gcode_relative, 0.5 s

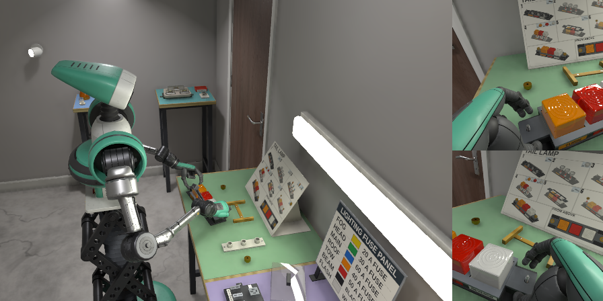R 411 -68 42, 1 51 -86, 98 17 11, 45, tips 15 17 124, 24 76 125, 6 79 125, -10 42 57, -22 41 52. L 367 190 43, 17 -46 -87, -98 -17 -10, 46, tips 15 -18 124, 24 -77 125, 6 -80 125, -10 -42 57, -22 -40 52. Base. Camera 9 -1458 1124, 27 84 -46, 96 -29 2

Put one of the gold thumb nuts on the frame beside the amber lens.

T1 G91 G1 X14.2 Y-84.6 Z18.0 A-9.3 B0.7 C-3.7 S50.1
T1 M100 (index) 0.0 1.1 0.0
T1 M100 (ring) 0.1 -2.7 5.8
T1 M100 (little) 0.9 -1.3 4.2
T2 G91 G1 X49.1 Y-2.0 Z52.0 A9.2 B6.2 C14.7 S49.8
T2 M100 (index) 0.0 1.1 0.1
T2 M100 (middle) 0.0 4.0 0.2
T2 M100 (ring) 0.2 3.1 6.0
T2 M100 (little) -0.2 0.3 3.5
